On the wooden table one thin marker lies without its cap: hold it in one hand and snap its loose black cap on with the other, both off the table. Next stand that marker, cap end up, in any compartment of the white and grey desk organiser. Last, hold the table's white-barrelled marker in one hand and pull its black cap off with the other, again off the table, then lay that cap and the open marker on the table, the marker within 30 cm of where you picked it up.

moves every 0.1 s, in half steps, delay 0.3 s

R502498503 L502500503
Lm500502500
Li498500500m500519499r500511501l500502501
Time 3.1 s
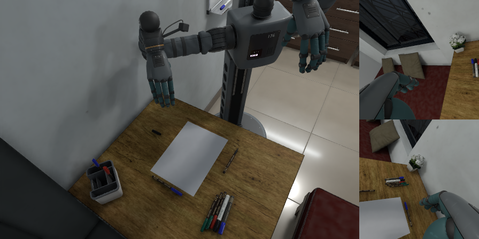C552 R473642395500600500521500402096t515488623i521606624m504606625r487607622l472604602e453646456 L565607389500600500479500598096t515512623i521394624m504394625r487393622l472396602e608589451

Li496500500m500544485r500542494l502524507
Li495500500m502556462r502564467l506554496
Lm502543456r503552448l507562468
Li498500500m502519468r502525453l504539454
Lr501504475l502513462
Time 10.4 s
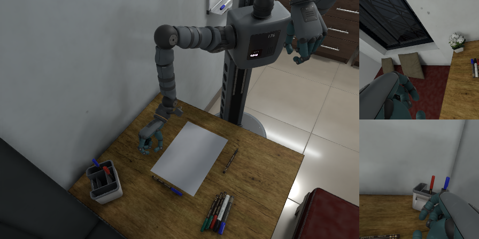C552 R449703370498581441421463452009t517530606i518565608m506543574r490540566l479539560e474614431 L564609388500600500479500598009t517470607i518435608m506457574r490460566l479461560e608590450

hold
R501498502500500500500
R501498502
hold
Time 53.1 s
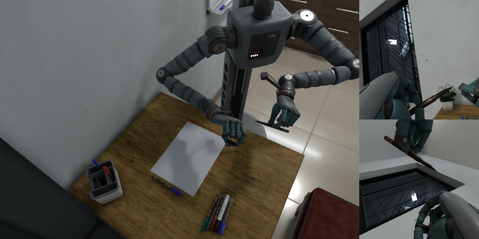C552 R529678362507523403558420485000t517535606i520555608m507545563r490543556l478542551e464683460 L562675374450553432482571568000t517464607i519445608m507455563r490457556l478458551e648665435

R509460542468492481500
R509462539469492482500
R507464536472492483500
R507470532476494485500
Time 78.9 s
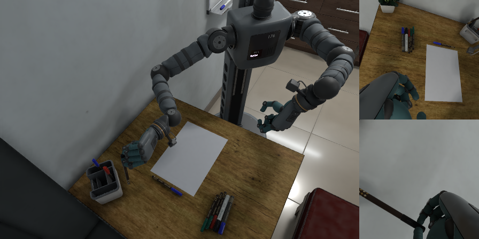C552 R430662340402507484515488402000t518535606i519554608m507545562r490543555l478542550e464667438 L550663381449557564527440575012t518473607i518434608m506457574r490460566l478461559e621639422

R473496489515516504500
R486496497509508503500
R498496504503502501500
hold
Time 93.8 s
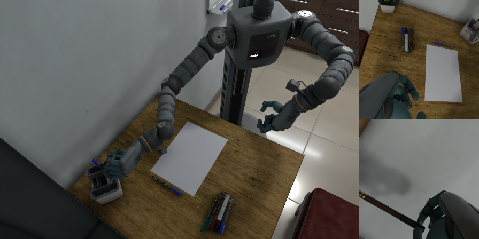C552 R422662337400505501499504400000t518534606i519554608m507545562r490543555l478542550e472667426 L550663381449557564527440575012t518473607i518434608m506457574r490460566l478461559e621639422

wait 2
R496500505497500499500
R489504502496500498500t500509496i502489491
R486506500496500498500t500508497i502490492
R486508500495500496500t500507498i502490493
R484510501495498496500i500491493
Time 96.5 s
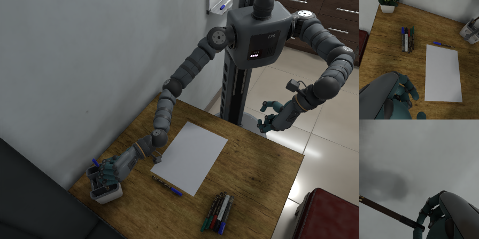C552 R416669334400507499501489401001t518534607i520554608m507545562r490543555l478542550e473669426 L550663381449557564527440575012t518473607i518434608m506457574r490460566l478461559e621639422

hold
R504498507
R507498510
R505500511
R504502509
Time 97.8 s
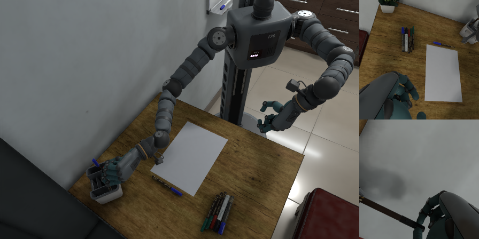C552 R417673336400507499500489401001t518534607i520554608m507545562r490543555l478542550e473672427 L550663381449557564527440575012t518473607i518434608m506457574r490460566l478461559e621639422

R503532505
R503530505
R503526505
R503520505
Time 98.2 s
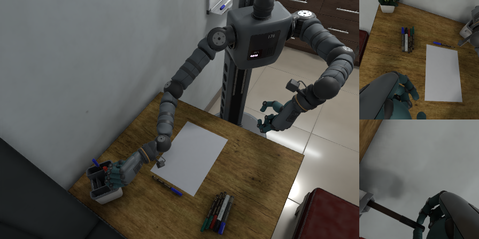C552 R417682336400507499501489401001t518534607i520554608m507545562r490543555l478542550e474674427 L550663381449557564527440575012t518473607i518434608m506457574r490460566l478461559e621639422

R503518505
R502516503
R502514503
R502510503
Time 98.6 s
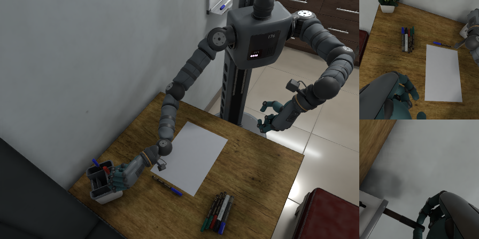C552 R417687336400507499501489401001t518534607i520554608m507545562r490543555l478542550e476676427 L550663381449557564527440575012t518473607i518434608m506457574r490460566l478461559e621639422

hold
hold
hold
hold
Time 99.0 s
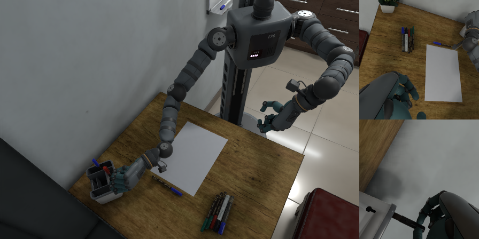C552 R417690336400506499501489401001t518534607i519555608m507545562r490543555l478542550e477677426 L550663381449557564527440575012t518473607i518434608m506457574r490460566l478461559e621639422

hold
R503500505
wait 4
Rt502505498i501495497
Rt501502499i500498499
Rt500499500i500501500
Rt500498500
Rt500497500i500502499
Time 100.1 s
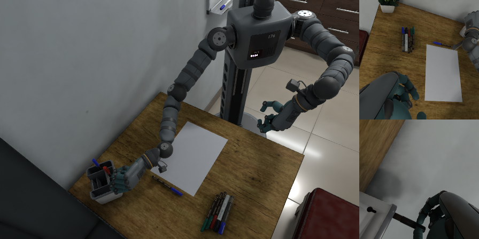C552 R418690336400507499501489401001t518534607i519555608m507545562r490543555l478542550e477677426 L550663381449557564527440575012t518473607i518434608m506457574r490460566l478461559e621639422

Rt500497501i500502500
Rt500495501i499507500m500500502r500499502l500499501
Rt499493501i498511500m500499506l501497503
Rt500496500m500499508r500499505l500499504
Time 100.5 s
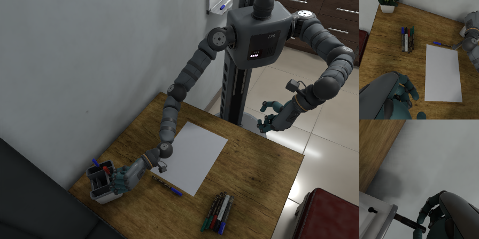C552 R418691336400507499501489401005t517531607i519557608m507545562r490543555l478542550e477677426 L550663381449557564527440575012t518473607i518434608m506457574r490460566l478461559e621639422

Rt500499499m500499507r500499504l501499503
Rm499500506r500499507l501500506
R505496504r500499505
Rr500499505
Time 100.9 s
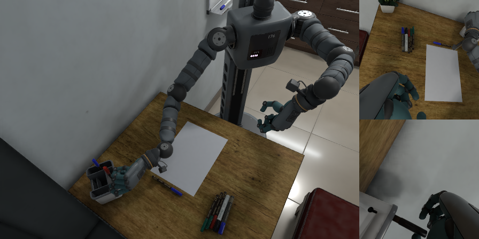C552 R418690336400507499501489401014t517526607i517568608m507543571r490541560l478540554e477677427 L550663381449557564527440575012t518473607i518434608m506457574r490460566l478461559e621639422

R508498504m500500501r500500502l500500502
R508498504
R508498504
R508498504
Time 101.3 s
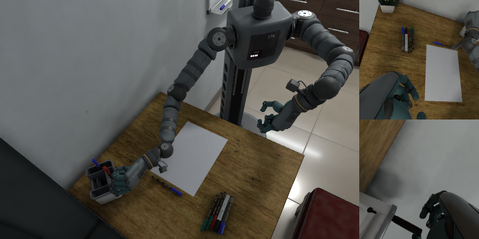C552 R418690336400507499501489401014t517526607i517568608m506544574r490540566l479539559e477677427 L550663381449557564527440575012t518473607i518434608m506457574r490460566l478461559e621639422

hold
hold
hold
R508492504
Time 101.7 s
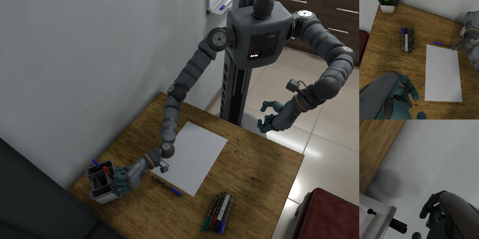C552 R419690336400507499501489401014t517526607i517568608m506543574r490540566l479539560e477677427 L550663381449557564527440575012t518473607i518434608m506457574r490460566l478461559e621639422

R516488506
R521486506
R523484506502498499500
R527488511502494496500
R527494518504488495500
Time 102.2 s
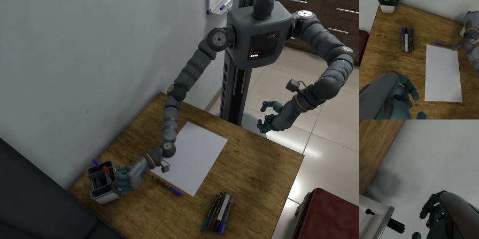C552 R421689336400507499501489401014t517526607i517568608m506543574r490540566l479539560e477678428 L550663381449557564527440575012t518473607i518434608m506457574r490460566l478461559e621639422

R527502523507480493500e460486541
R526508528509474489500
R526510531511472488500
R526510531511474488500
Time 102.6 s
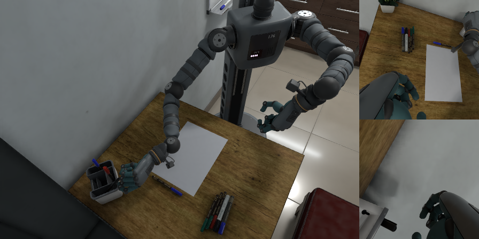C552 R427688338401510492508491401014t517526607i517568608m506543574r490540566l479539560e470676435 L550663381449557564527440575012t518473607i518434608m506457574r490460566l478461559e621639422

R524510525509476489500
R518508519508480490500
R511502512506490494500
hold
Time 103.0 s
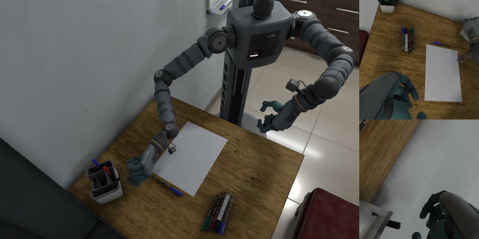C552 R433691343406520473528498404014t517526607i517568608m506543574r490540566l479539560e460667446 L550663381449557564527440575012t518473607i518434608m506457574r490460566l478461559e621639422

hold
hold
hold
R501498504
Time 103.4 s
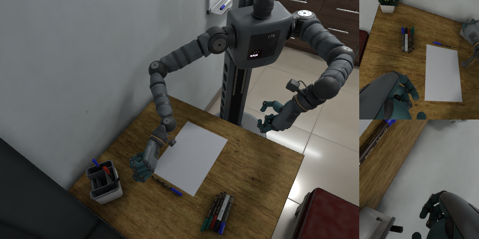C552 R435692345409524467534500406014t517526607i517568608m506543574r490540566l479539560e458663447 L550663381449557564527440575012t518473607i518434608m506457574r490460566l478461559e621639422

Rt501498504i499503506
Rt500488513i497515515
Rt499474517i497529516
Rt499467512i499532509
Rt501472504
Rt498485499i501509498
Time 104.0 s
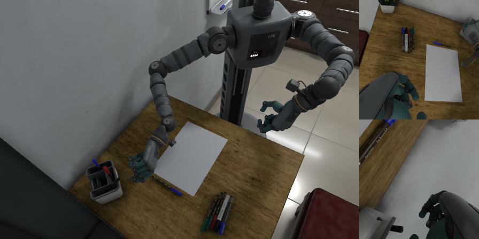C552 R435692345409524467534500406033t518515619i514584623m506543574r490540566l479539560e458663447 L550663381449557564527440575012t518473607i518434608m506457574r490460566l478461559e621639422

hold
hold
R499500503t499503501i500498501
Rt500509501i500493500
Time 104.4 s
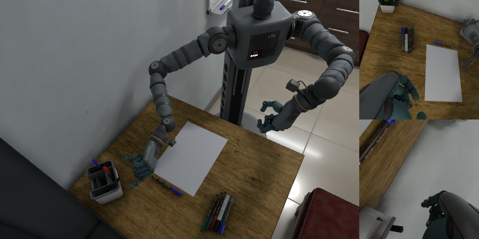C552 R435692345409524467534500406069t515488623i515602625m506543574r490540566l479539560e458663448 L550663381449557564527440575012t518473607i518434608m506457574r490460566l478461559e621639422

R498502501t500511501i500489500
R497502502t500512501i500489500
R497502502498502501500t500511500i500489500
R497500502t500512500i500488500
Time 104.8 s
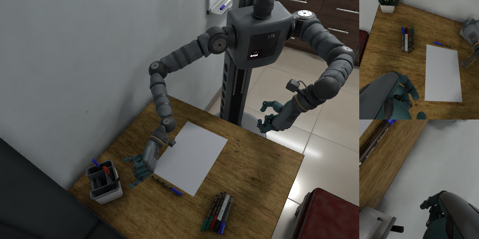C552 R434693344409524467534500406055t515498624i515592625m506543574r490540566l479539560e458664447 L550663381449557564527440575012t518473607i518434608m506457574r490460566l478461559e621639422

R496502501t500511500i500489500
R496502501t500511500i500489500
R497502502500502500500t500510500i500488500
R497502502t500509500i500495500
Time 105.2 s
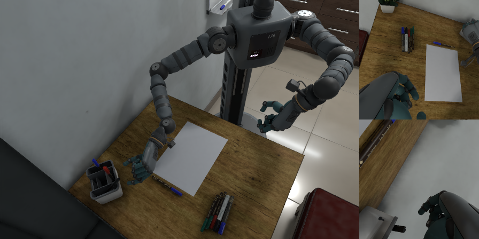C552 R433694344408524468533500406037t515509625i515580626m506543574r490540566l479539560e459665447 L550663381449557564527440575012t518473607i518434608m506457574r490460566l478461559e621639422

R498502501t500509500i500494500
R498502501t500500499i500496499
R497502502500502500500t501504499i501489498m500500499r500500499l500500499
R497502502t500503500i500499500m500500501r500499500l501500500
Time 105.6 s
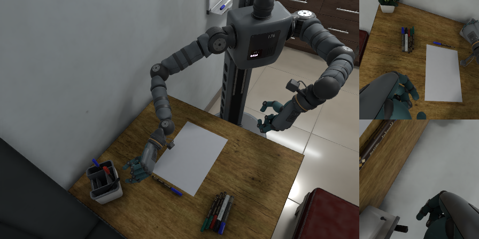C552 R432695344408524469532500405021t515521625i515571626m506543574r490540566l479539560e459667446 L550663381449557564527440575012t518473607i518434608m506457574r490460566l478461559e621639422

R497502502t500504500i500498500m500500501r499500500l501500500
R496502501t500508499i500495499m500500498r500500498l500500498
R496502501500502500500t499500500i499501500m500501500r500500501l499500500
R497502502t499500500i499503500r500500501l500500501
